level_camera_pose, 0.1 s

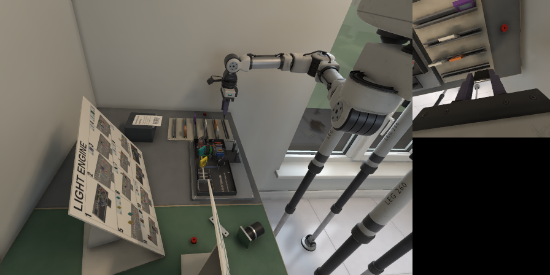R 138 504 902, 0 100 0, -7 0 100, 35. Base. Camera 1389, 6 60 80, 100 -10 0
R534626475500600500493500600035 B500500500

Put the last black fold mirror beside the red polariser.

R533616470500600500517500599025
